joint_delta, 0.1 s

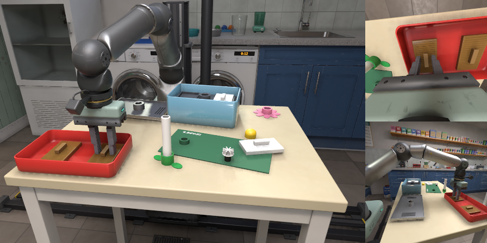R joints -5 46 -19 60 15 75 -13, 692 -49 29, 0 0 -100, 1 -100 0, 28. Torso joints 321. Camera 1230 224 360, -90 -13 -41, -14 99 -1

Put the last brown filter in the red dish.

R500500500500501500500503
